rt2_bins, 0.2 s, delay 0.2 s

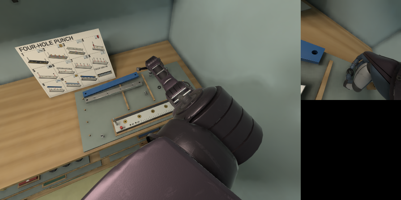R 492 -497 38, 0 0 -100, 67 -75 0, 9, tips 15 23 91, 15 53 92, 5 37 54, -8 35 48, -18 35 44. Base. Head -48 60. Camera 96 -53 718, 33 -37 -87, -75 -67 0

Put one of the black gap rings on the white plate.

0 97 140 142 127 129 124 255 128 128 128 128 128 128 128 128 128 128 128 128 128 128 128 128 128 128 128 128
